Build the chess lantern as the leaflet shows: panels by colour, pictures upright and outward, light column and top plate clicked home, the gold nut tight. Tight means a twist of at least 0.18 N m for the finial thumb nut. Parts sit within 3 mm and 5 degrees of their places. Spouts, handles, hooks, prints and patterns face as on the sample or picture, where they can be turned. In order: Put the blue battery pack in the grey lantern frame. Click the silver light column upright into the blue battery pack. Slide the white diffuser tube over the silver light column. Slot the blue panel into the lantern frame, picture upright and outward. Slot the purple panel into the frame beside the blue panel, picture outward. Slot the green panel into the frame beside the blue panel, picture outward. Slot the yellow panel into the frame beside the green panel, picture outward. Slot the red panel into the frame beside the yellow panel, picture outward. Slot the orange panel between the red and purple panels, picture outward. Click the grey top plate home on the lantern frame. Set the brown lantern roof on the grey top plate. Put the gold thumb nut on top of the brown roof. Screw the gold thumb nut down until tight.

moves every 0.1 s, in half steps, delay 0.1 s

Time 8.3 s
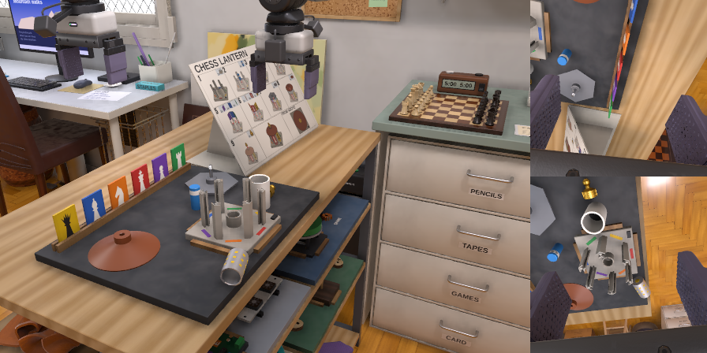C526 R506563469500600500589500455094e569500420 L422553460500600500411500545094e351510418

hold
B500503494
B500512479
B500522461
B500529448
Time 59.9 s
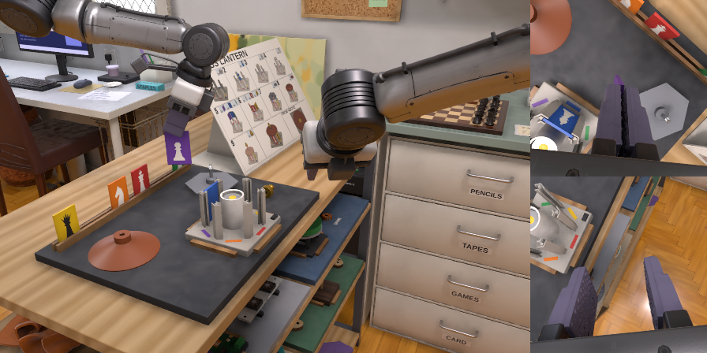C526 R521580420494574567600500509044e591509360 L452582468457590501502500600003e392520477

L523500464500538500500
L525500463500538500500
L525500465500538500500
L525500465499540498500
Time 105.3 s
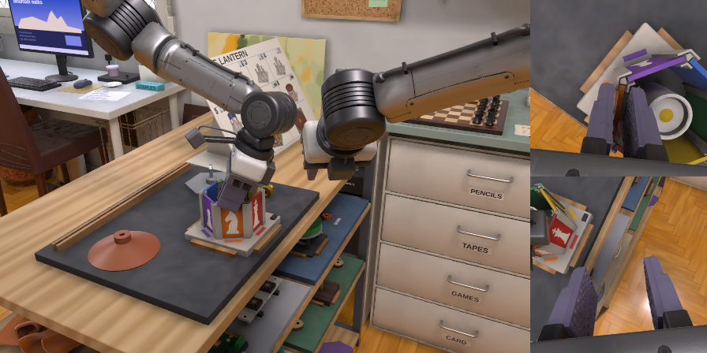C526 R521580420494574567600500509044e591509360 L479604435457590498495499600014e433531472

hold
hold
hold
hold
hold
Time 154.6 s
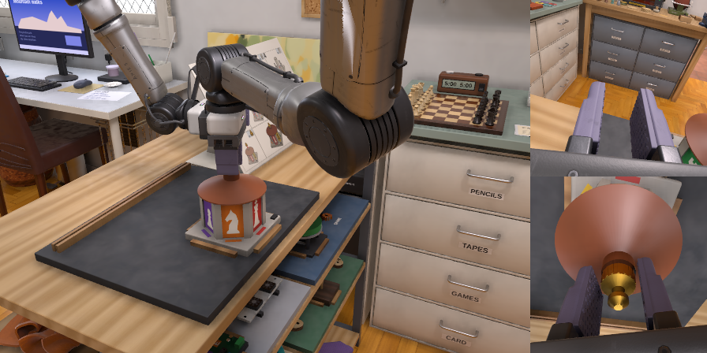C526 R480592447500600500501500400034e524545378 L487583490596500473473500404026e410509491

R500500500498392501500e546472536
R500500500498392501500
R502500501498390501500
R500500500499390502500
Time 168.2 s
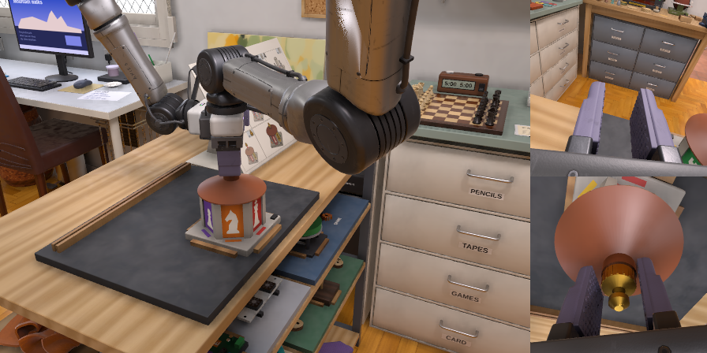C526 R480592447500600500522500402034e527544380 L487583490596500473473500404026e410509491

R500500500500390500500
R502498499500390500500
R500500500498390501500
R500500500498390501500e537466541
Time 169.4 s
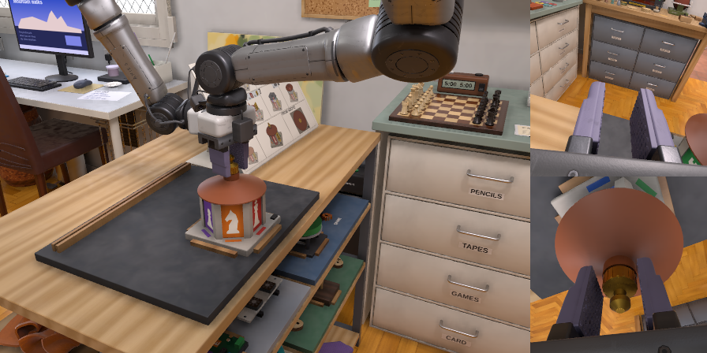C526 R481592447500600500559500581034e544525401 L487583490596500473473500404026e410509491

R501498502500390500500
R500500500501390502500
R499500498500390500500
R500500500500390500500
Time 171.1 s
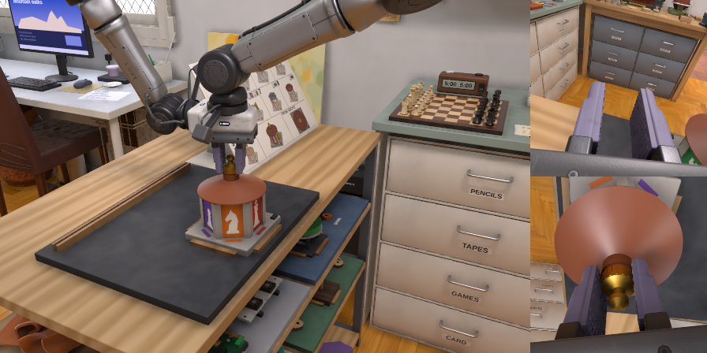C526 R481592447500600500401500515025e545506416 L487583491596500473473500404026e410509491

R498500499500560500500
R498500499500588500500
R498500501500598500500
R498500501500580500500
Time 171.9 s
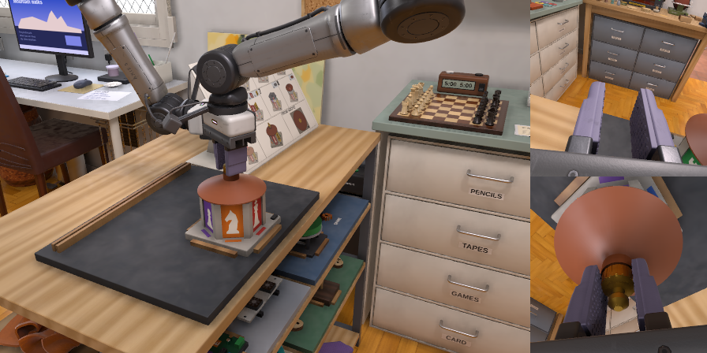C526 R481592447500600500449500586025e546515409 L487583490596500473473500404026e410509491

R496500501500538500500
R498500501500538500500
R498500501501538502500
R498500501500538500500
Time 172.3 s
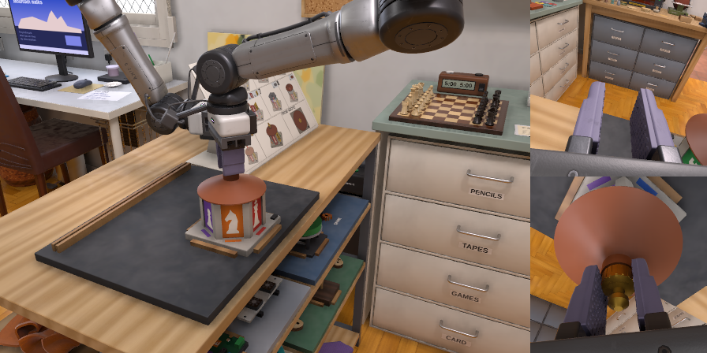C526 R481592447500600500470500596025e546517407 L487583490596500473473500404026e410509491

R496500501500538500500
R498500501500538500500
R498500501501536502500
R498500501501538502500
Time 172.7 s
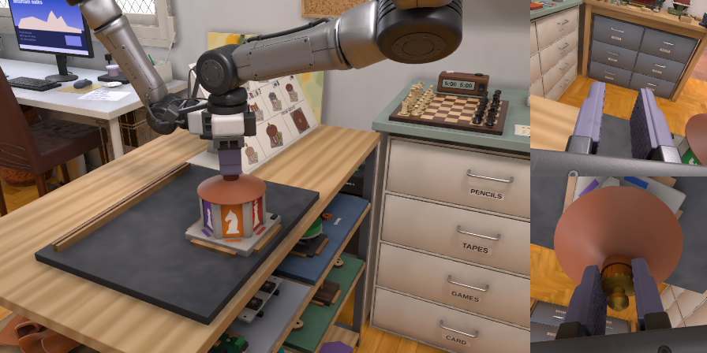C526 R481592447500600500497500600025e546520405 L487583490596500473473500404026e410509491

R496500501500538500500
R496500501500538500500
R496500501500538500500
R498500501501538502500
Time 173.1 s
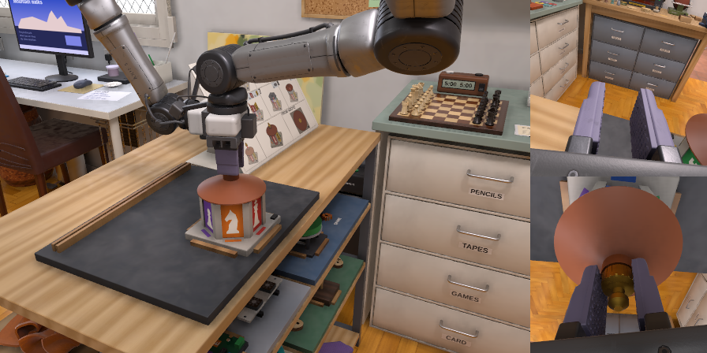C526 R481592447500600500526500596025e545524402 L487583490596500473473500404026e410509491

R498500501500536500500
R498500501500536500500e496508493
R498500501500488500500
hold
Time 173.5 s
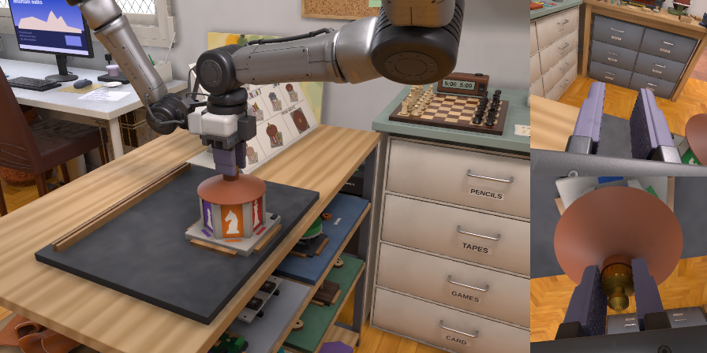C526 R481592447500600500540500592025e545525401 L487583490596500473473500404026e410509491

hold
hold
hold
R498500501500526500500
R498500501500552500500
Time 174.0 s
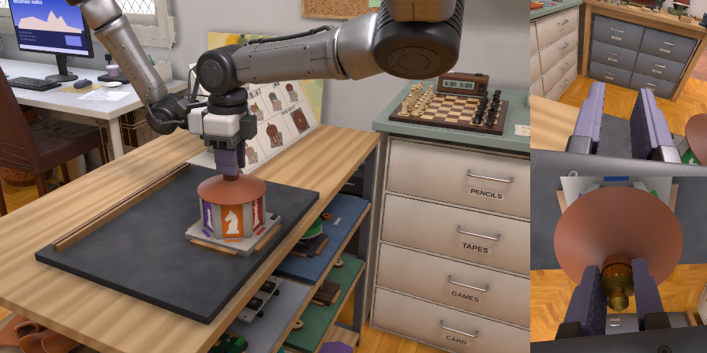C526 R481592447500600500534500594025e545524401 L487583490596500473473500404026e410509491

R498500501500562500500
R498500501500556500500
R500500500500536500500
hold
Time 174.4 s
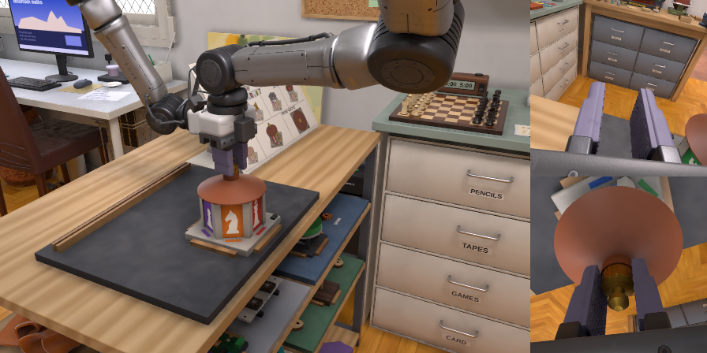C526 R481592447500600500566500575025e543528398 L487583490596500473473500404026e410509491

hold
R498500501500500500515
hold
hold
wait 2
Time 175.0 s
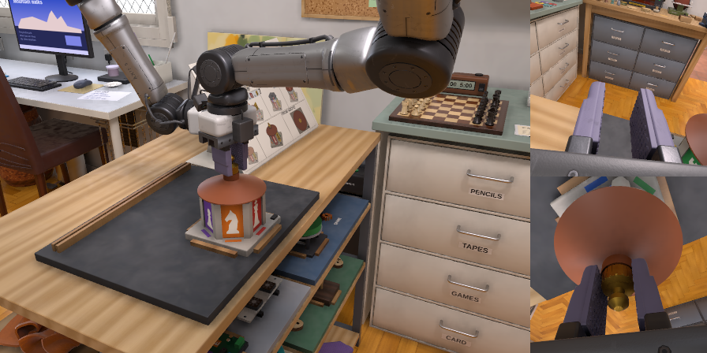C526 R481592447500600500570500571028e543529397 L487583490596500473473500404026e410509491

hold
hold
hold
R502500501500478500500
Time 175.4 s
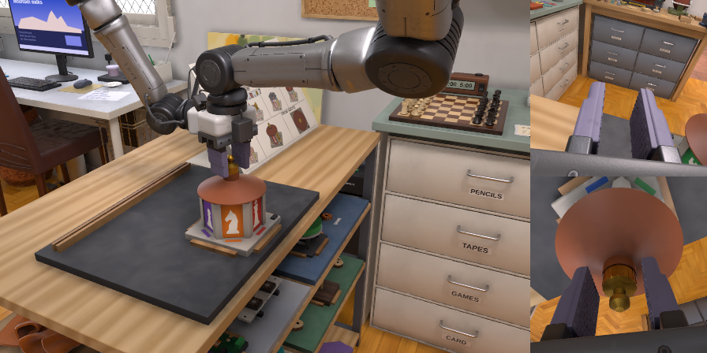C526 R481592447500600500570500571040e543529397 L487583490596500473473500404026e410509491

R502500501500456500479
R501498502500446500500
R498498501500450500500
R499500498500468500500
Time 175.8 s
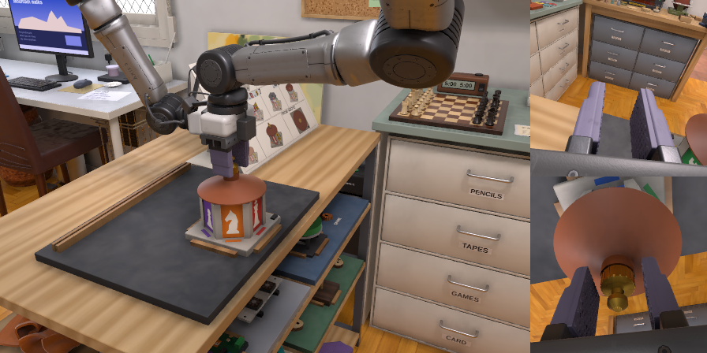C526 R481592447500600500543500590038e544526400 L487583490596500473473500404026e410509491

hold
R500500500
hold
hold
R500500500500500500491
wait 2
R500500500500528500500
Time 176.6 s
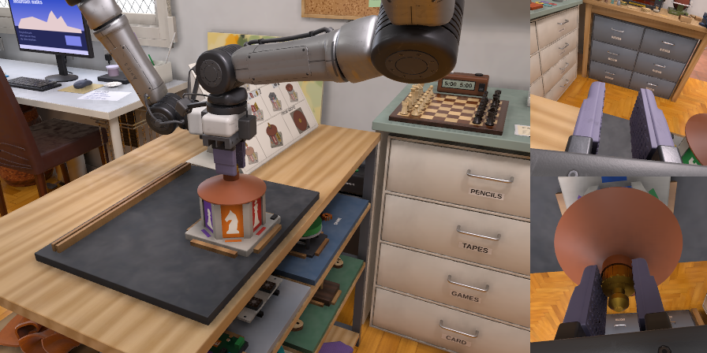C526 R481592447500600500538500593026e544525400 L487583490596500473473500404026e410509491

R500500500500558500500
R500500500500584500500
R500500500500598500500
R500500500500606500500e482532468
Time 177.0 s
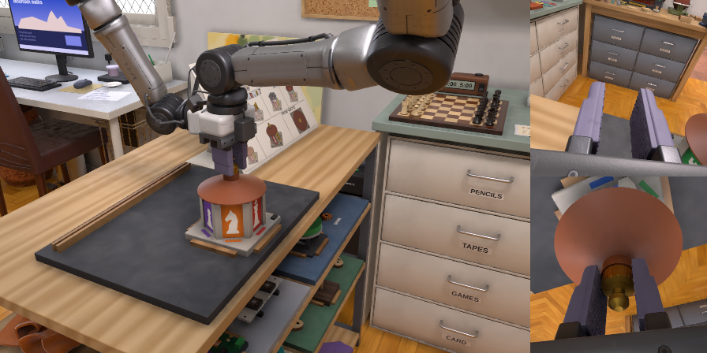C526 R481592447500600500567500574026e543529397 L487583490596500473473500404026e410509491

R500500500500602500500
R500500500500578500500
R500500500502552499500
R500500500500538500500
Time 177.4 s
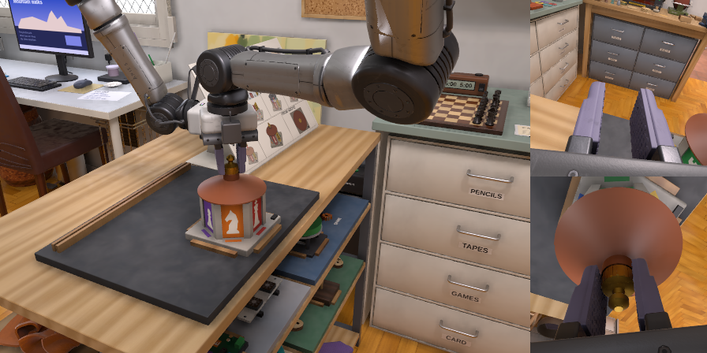C526 R481592447500600500599500514026e539535391 L487583490596500473473500404026e410509491

R500500500500536500500
R500500500500536500500
R500500500500540500500
R500500500500564500500
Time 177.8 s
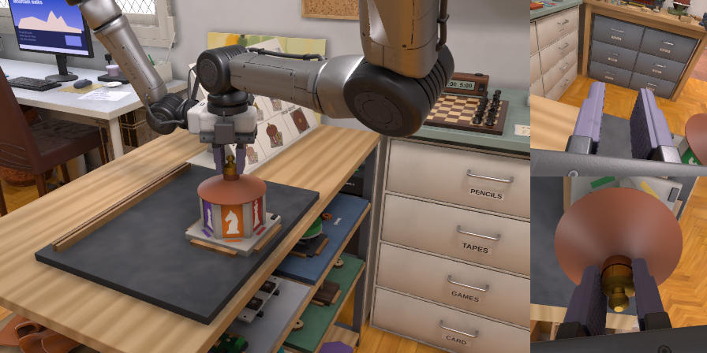C526 R481592447500600500599500487026e536538388 L487583491596500473473500404026e410509491

R500500500500586500500e472520475
R500500500500576500500
R500500500500552500500
R500500500500538500500
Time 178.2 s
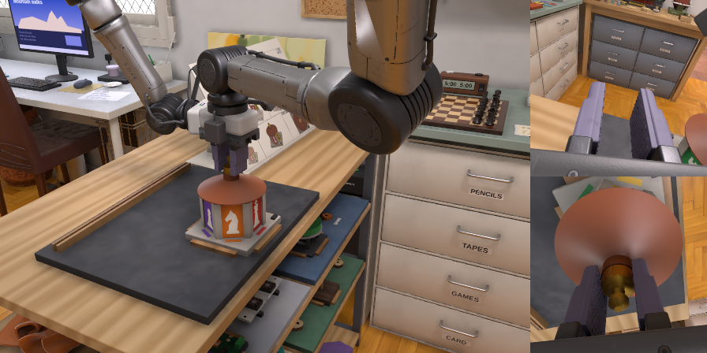C526 R481592447500600500580500440026e531541383 L487583490596500473473500404026e410509491

R500500500500534500500
R500500500499534498500
R500500500499540498500
R500498500500566500500
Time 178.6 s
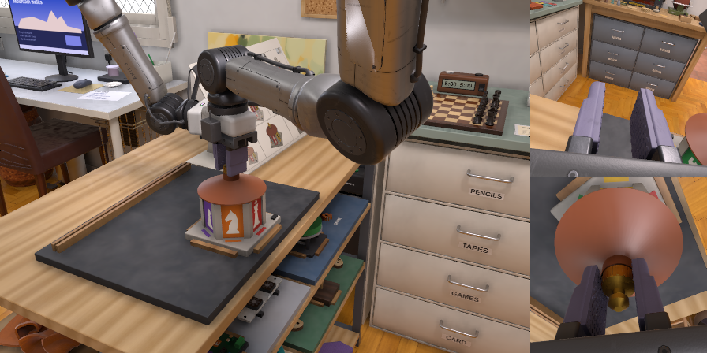C526 R481592447500600500559500420026e527544380 L487583490596500473473500404026e410509491

R500498500500586500500e462516476
R500500500500472500500
hold
hold
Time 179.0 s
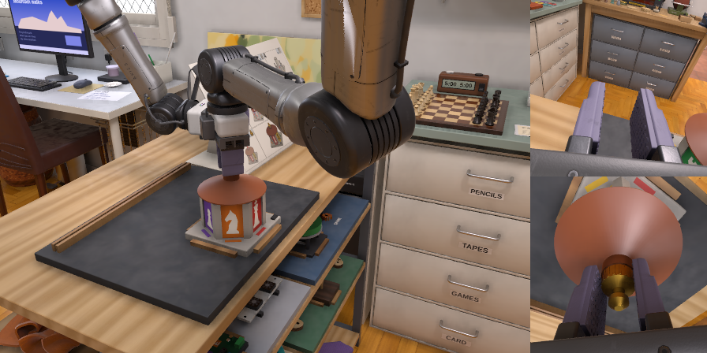C526 R480592447500600500540500409026e524545378 L486583490596500473473500404026e410509491

hold
hold
R501500502500524500500
R501500502500550500500
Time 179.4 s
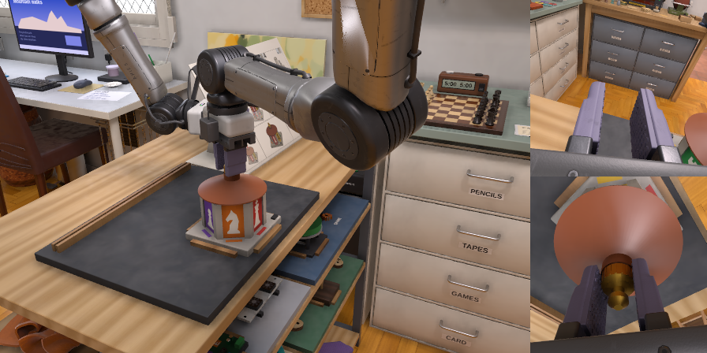C526 R481592447500600500555500416026e527544379 L487583490596500473473500404026e410509491

R501500502500562500500
R501500502500556500500
R500500500500536500500
hold
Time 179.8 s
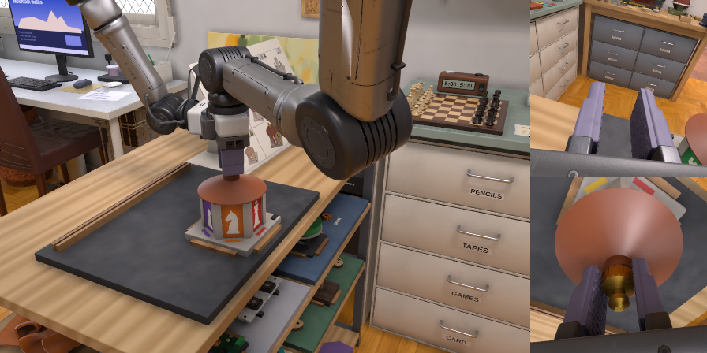C526 R481592447500600500521500402026e521546376 L487583490596500473473500404026e410509491

hold
hold
R500500500500502500515
hold
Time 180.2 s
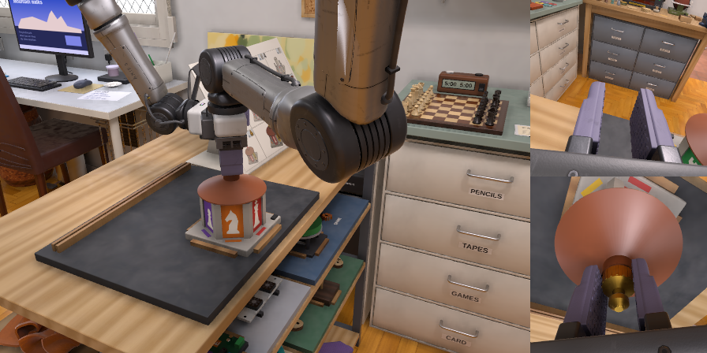C526 R481592447500600500515500401025e520547375 L487583490596500473473500404026e410509491

hold
hold
hold
hold
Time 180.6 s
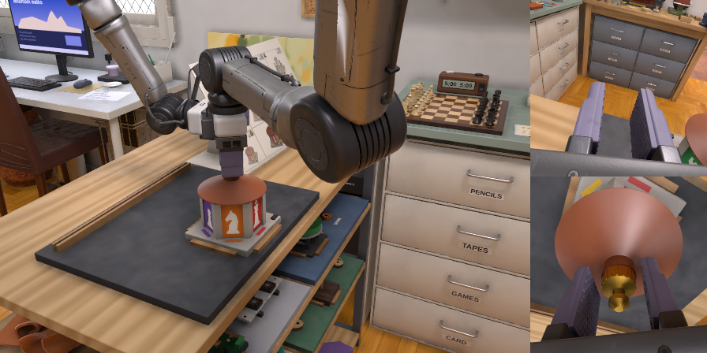C526 R481592447500600500515500401040e520547375 L487583491596500473473500404026e410509491

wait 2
R500492500500500500520
R498480501
R496462501e507496508
R494450500e510494514
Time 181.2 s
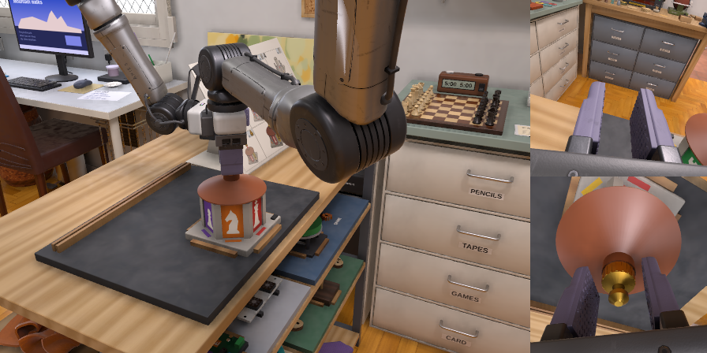C526 R481590447500600500514500401040e520546376 L487583490596500473473500404026e410509491

R496464499e527488521
R498486499e545480533
Re556474540
Re556470542
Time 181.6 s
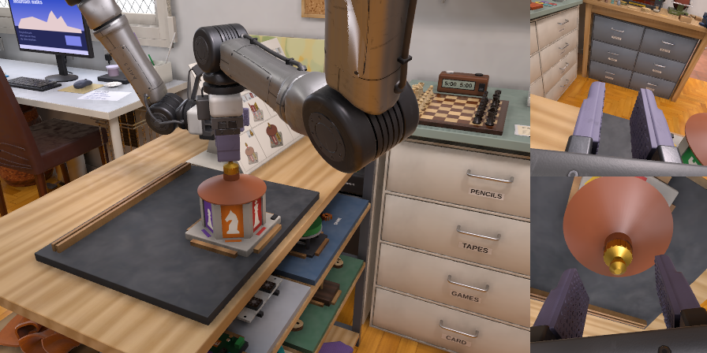C526 R480584447500600500514500401060e526544380 L487583490596500473473500404026e410509491

R500500500500500500500e552466543
Re549462544
R498496501500500500510e543458546
R480478497e521464544
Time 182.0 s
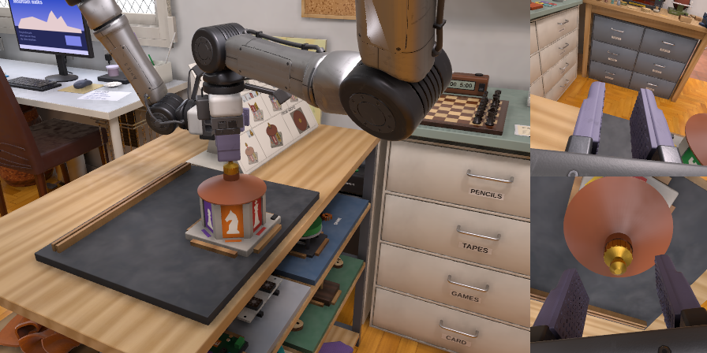C526 R480584447500600500514500401060e537537388 L487583490596500473473500404026e410509491

R459458495e496478535
R446454493e474490524
R448462493
R460474493
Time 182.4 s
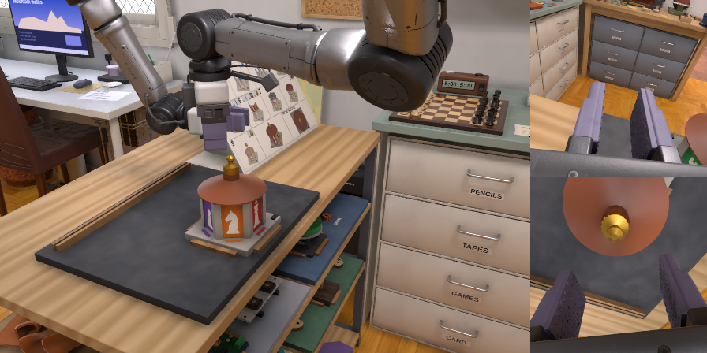C526 R473577446500600500514500401070e537532396 L487583491596500473473500404026e410509491

R472482496
R484490496
R491494498
hold
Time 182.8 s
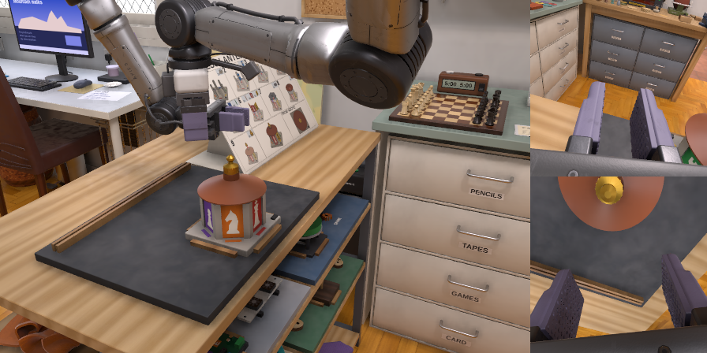C526 R466573445500600500514500401070e533532397 L487583490596500473473500404026e410509491

R498500501
hold
hold
hold
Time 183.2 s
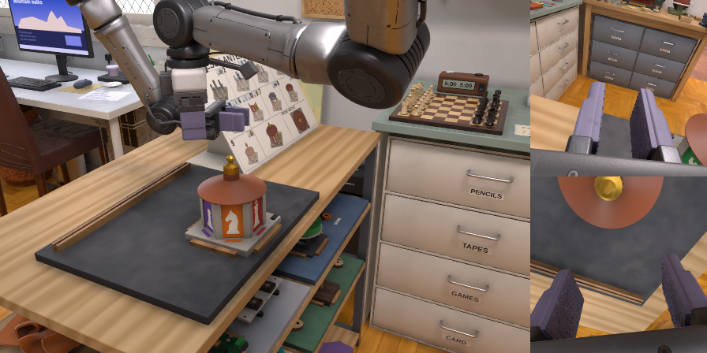C526 R466572445500600500514500401070e532532398 L487583490596500473473500404026e410509491

hold
hold
hold
hold
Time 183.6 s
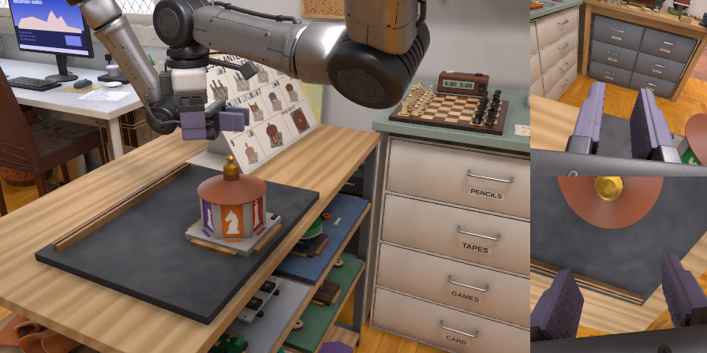C526 R466572445500600500514500401070e532532398 L487583490596500473473500404026e410509491

done
